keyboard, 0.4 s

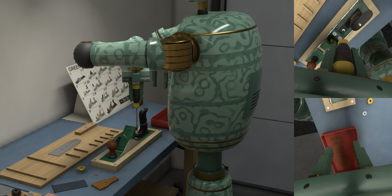R 59 524 1880, -1 100 -1, -89 -1 45, 42. L -44 532 1704, 1 100 -2, 100 -1 6, 29. Base. Camera 1616, 0 30 95, 100 0 0

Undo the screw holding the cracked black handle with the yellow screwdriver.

L> d1 f1 w2 e49 j1 x10
